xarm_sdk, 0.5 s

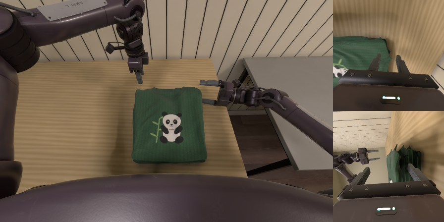R 530 -162 112, 26 96 -14, -3 -14 -99, 110. L 585 112 156, 0 -1 -100, 100 0 0, 44. Base. Head 0 58. Camera 125 -2 605, 53 0 -85, 0 -100 0
right.set_servo_cartesian([529.6, -161.7, 112.0, -98.1, -0.3, -15.2])
right.set_gripper_position(850)
left.set_servo_cartesian([584.6, 112.3, 156.2, 179.7, 0.4, 90.2])
left.set_gripper_position(340)
base.move(0.0, 0.0, 0.0)
head.move(-0.1, 58.0)

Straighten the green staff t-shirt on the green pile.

right.set_servo_cartesian([530.2, -154.0, 112.0, -98.0, -0.2, -15.2])
left.set_servo_cartesian([584.4, 112.3, 156.3, 179.6, 0.4, 90.0])
base.move(-0.1, 0.0, 0.0)
head.move(-0.3, 57.9)
